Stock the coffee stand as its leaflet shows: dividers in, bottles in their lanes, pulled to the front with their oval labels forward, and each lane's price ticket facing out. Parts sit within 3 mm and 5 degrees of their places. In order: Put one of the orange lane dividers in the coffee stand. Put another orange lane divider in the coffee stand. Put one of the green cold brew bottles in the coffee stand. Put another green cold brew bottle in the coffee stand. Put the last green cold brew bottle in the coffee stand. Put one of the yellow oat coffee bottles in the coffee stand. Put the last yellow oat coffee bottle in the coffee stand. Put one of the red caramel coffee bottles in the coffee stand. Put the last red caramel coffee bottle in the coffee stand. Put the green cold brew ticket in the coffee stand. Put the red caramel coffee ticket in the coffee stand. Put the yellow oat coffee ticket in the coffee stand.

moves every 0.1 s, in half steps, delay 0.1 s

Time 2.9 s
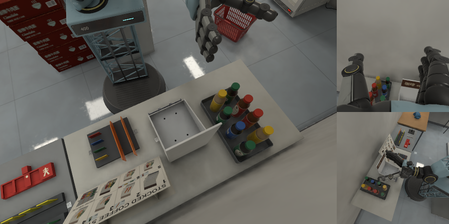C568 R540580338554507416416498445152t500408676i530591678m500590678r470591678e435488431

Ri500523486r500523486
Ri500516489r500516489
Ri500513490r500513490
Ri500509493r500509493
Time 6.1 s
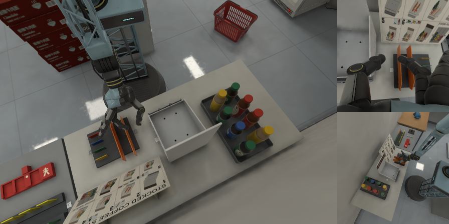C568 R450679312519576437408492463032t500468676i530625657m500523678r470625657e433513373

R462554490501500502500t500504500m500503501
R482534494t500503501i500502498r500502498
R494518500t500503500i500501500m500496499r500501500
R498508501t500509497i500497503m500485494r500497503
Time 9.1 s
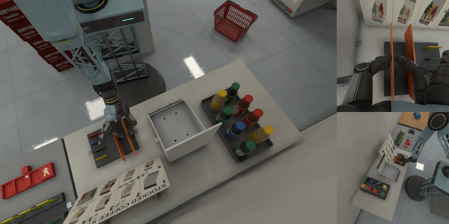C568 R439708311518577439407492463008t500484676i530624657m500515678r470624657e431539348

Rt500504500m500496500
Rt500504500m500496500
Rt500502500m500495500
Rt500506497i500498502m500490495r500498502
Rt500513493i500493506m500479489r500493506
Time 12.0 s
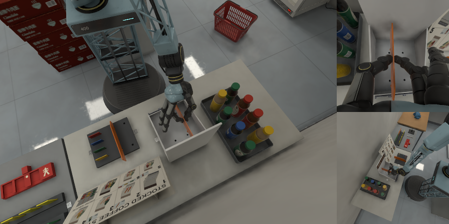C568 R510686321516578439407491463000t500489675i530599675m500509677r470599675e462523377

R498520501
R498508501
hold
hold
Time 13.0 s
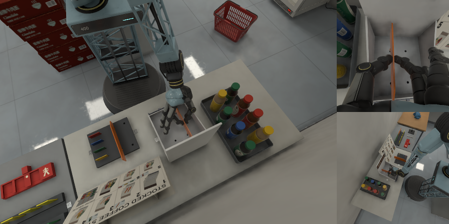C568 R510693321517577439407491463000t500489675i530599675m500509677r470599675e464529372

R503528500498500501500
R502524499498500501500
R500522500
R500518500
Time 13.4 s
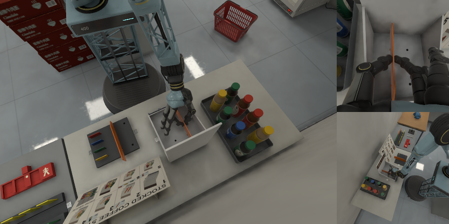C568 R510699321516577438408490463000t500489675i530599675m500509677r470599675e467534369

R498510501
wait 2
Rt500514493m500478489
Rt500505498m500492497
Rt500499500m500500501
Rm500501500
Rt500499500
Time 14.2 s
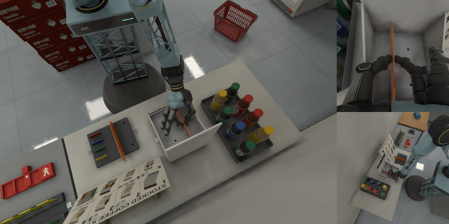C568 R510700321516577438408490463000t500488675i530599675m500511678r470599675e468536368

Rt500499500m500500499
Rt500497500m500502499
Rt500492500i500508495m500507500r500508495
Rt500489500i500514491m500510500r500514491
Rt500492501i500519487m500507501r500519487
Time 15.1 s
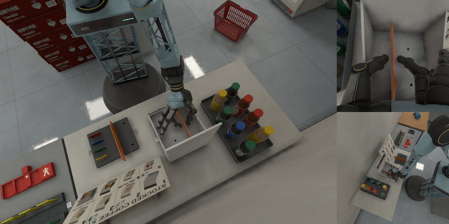C568 R510700321516577438408490463021t500477676i530620661m500521678r470620661e468536368

Ri500502498r500502498
hold
hold
R500486500t500498500m500502500
R499468498
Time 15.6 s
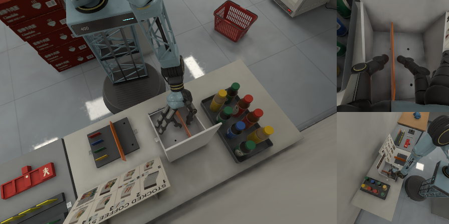C568 R510700321516577438408490463021t500477676i530624657m500521678r470624657e468536368

R493454498t500498500m500502500
R486450496501500502500
R465460493
R440472488503500500500
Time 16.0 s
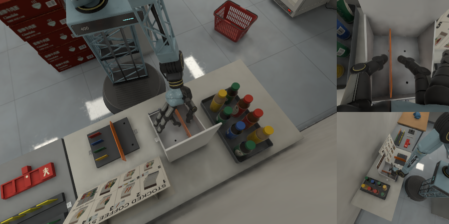C568 R509692320516577438408490463025t500475676i530624657m500523678r470624657e464528373

R412486481
R393498476504500502500
R385506477504500502500
R384510476503500500500
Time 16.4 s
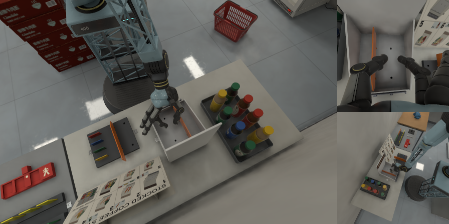C568 R491688317515579440408490463025t500475676i530624657m500523678r470624657e451523370

R383510474503500500500
R381508475506500500500
R383508477
R381508475503500500500
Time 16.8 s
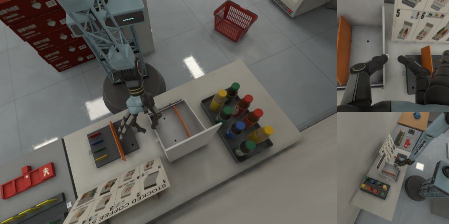C568 R466690312515580442408490463025t500474676i530624657m500523678r470624657e432522362

R381510475504500502500
R385510477504500502500
R397508478
R411506482503500500500
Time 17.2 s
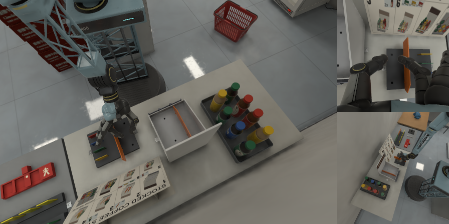C568 R440692307514582445408491462025t500475676i530624657m500523678r470624657e411522358

R437504488
R464502494
R485502497
R493500498
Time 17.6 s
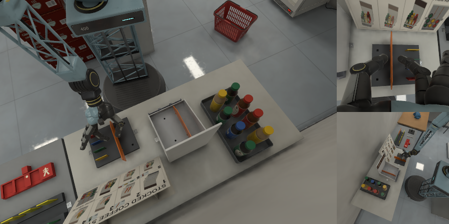C568 R426693304515583446408491462025t500475676i530624657m500523678r470624657e398523358

hold
hold
hold
R502516499501502502500e512512490
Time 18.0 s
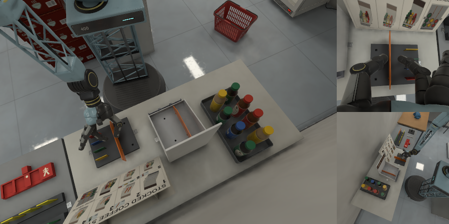C568 R425693304514583446408491462025t500475676i530624657m500523678r470624657e397523358

R502534499e512528474
R503550497e506544461
R500556497502500499500e503552458
R500550500e501546465
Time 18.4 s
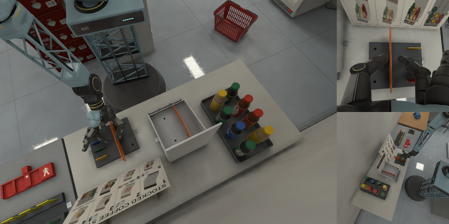C568 R425702304514583446408491463025t500475676i530624657m500523678r470624657e398529353

R501536502
R500518500
hold
hold
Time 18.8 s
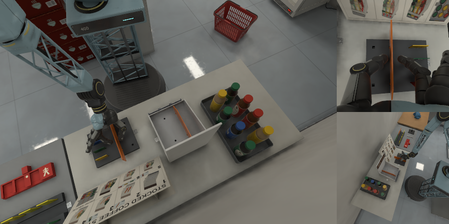C568 R425708304514583447408492463025t500475676i530624657m500523678r470624657e398536347

hold
Rt500504500m500496500
Rt500506500m500495500
Rm500495500
Rt500505500m500495500
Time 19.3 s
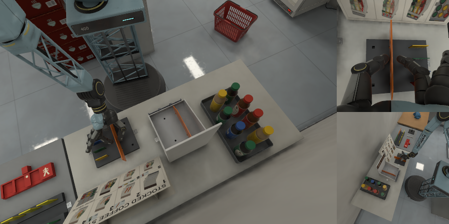C568 R425708304514583447408492463018t500478676i530624657m500520678r470624657e398536347

Rt500505500m500495500
Rt500505500m500495500
Rt500505500m500495500
Rt500505500m500495500
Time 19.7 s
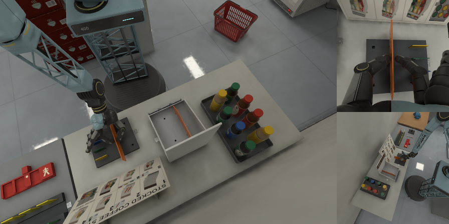C568 R425708304514583447408492463007t500484676i530624657m500514678r470624657e398536347

Rt500505500m500495500
Rt500505500m500495500
R500490500t500504498i500499501m500493497r500499501
R500474500498500501500t500511494i500494505m500481490r500494505
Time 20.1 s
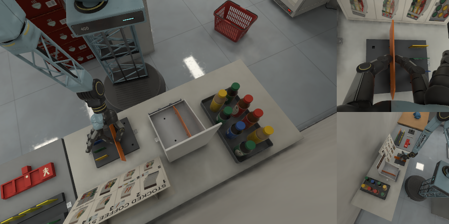C568 R425708304514584447408492463001t500487677i530624657m500511679r470624657e398536347

R503452500t500518490i500493506m500471483r500493506
R508430501t500520490i500492506m500471483r500492506
R524420503t500520490i500492506m500470483r500492506
R545422506i500492506r500492506
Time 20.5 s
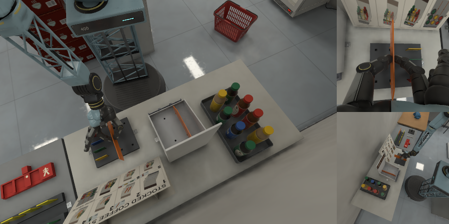C568 R427696304513583446408491463000t500488675i530617663m500509677r470617663e400527354

R572434510i500492505r500492505
R593448513i500492505r500492505
R608456515i500492505r500492505e559470539
R615458514i500492505r500492505e539478530
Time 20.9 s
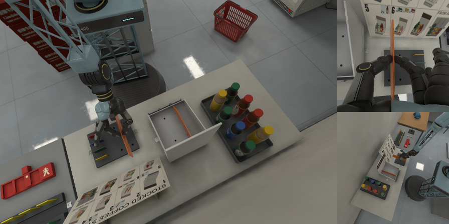C568 R444683306513583446408491463000t500488675i530607670m500509677r470607670e412515366

R617458516i500492505r500492505e531484524
R619460516e528488518
R618462517e534492518
R612464517e553490528
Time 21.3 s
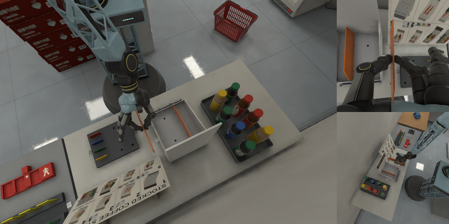C568 R469674309513583446408490463000t500488675i530599675m500509677r470599675e420511372

R602474515502498499500e563492527
R587492512e556504510
R563520509e552522490
R542550506e544540468
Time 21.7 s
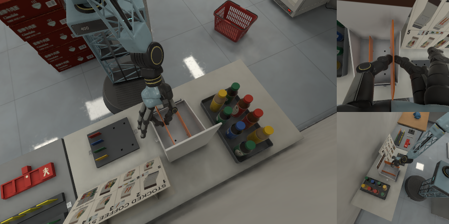C568 R490670312514583447408491462000t500488675i530598675m500509677r470598675e432510376

R527570503
R510584502
R500578500
R498556501499500498500
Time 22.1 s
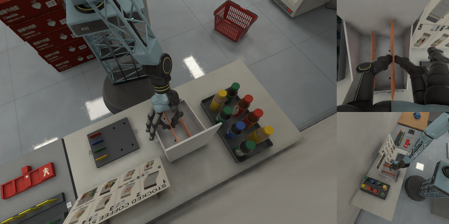C568 R495686313513584447408491462000t500488675i530598675m500509677r470598675e440521366

R498530501
R498514501
R497506500
hold
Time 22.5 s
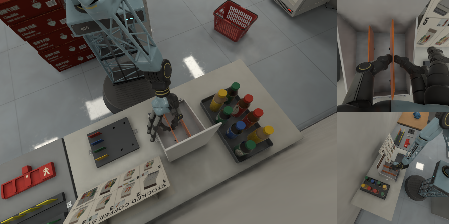C568 R495693313514583446408491462000t500488675i530598675m500509677r470598675e441529359

hold
hold
R501514502497500503500
R503526503497500505500
R503530503
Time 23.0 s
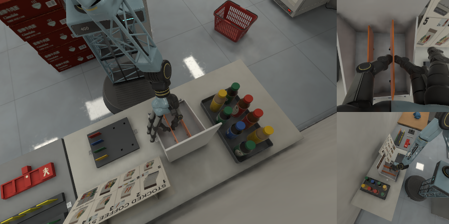C568 R495694313513583446408490462000t500488675i530598675m500509677r470598675e441530358

R501526502498500501500
R498524501
R500518500
R500510500
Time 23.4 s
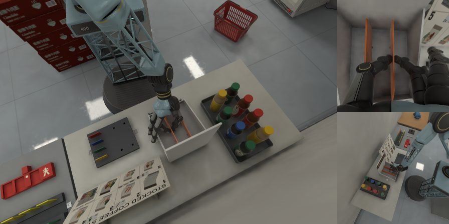C568 R495700313512583445408488462000t500488675i530598675m500509677r470598675e444535355

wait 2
Rt500515493m500477488
Rt500505498m500492497
Rt500499500m500500501
Rm500501500
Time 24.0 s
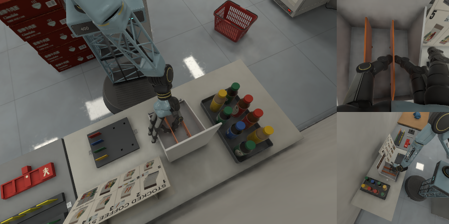C568 R495701313512582445408488462000t500489675i530598675m500510678r470598675e444536355

Rt500499500
Rt500499500m500500499
Rt500497500m500502499
Rt500492500i500509495m500507500r500509495
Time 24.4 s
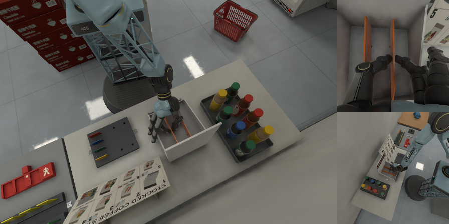C568 R495701313512583445408488462002t500486675i530598675m500512678r470598675e445537354

Rt500488500i500515491m500510500r500515491
R500500500t500492500i500516490m500508500r500516490
Ri500514490m500504500r500514490
Ri500512491r500512491
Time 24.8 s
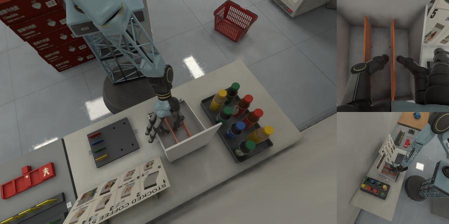C568 R495701313512583445408488462021t500477675i530613667m500521678r470613667e445537354

Ri500509492r500509492
Ri500506495r500506495
hold
Ri500502498r500502498
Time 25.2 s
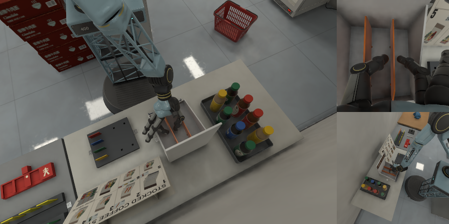C568 R495701313512583445408488462021t500476675i530624658m500521678r470624658e445537354

hold
hold
R500494500
R500484500i500503497r500503497e500486500
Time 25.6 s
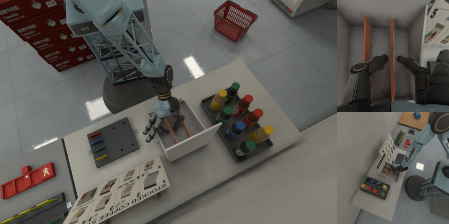C568 R495701313512583445408488462021t500476675i530621660m500521678r470621660e445537354

R500474500e500474497
R500466500i500503497r500503497e500466497
R498458501e498458501
R498448501i500503497r500503497e498450507
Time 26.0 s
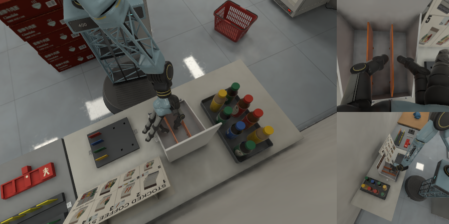C568 R495695313512583445408488462021t500476675i530619662m500521678r470619662e444531354

R500450500i500503497r500503497e500452506
R500458500i500503497r500503497e501458502
R499462498i500503497r500503497e502460499
R499460498i500503497r500503497e500460497
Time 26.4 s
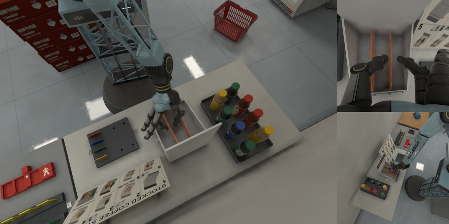C568 R495685313512583445408488462021t500476675i530617663m500521678r470617663e444521355

R500458500e499458498
R500456500i500505496r500505496e500458500
R500456500i500506495r500506495e501456502
R500456500e501456502
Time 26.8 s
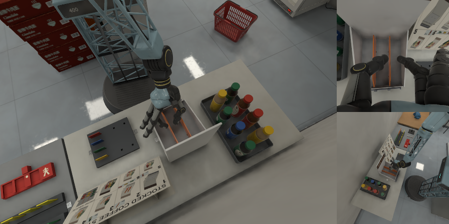C568 R495675313512583445408488462021t500476675i530617664m500521678r470617664e444512355

R500460500i500505496r500505496e500460500
R500460500i500505496r500505496e500460500
R498462501i500505496r500505496e500462497
R498458501i500503497r500503497e499458498
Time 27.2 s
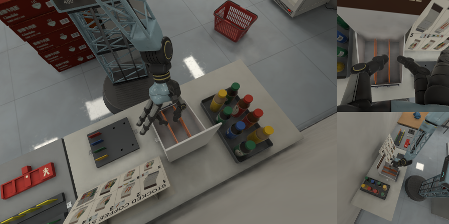C568 R495666313512583445408488462021t500476675i530622659m500521678r470622659e444503355

R500458500e500458500
R500458500e500458500
R500460500e500460500
R500460500e500460500
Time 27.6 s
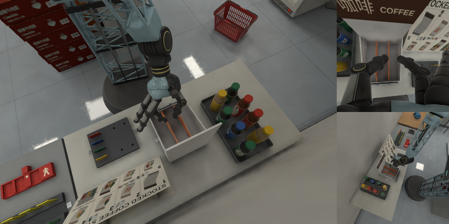C568 R495657313512583445408488462021t500476675i530624657m500521678r470624657e444493355

R500460500e500460500
R500460500e502462499
R500468500e502468493
R500478500e502478493
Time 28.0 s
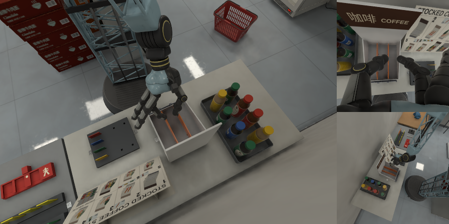C568 R495648313512583445408488462021t500476675i530625657m500521678r470625657e444485355

R499490498e502488496
Re500496500
hold
hold
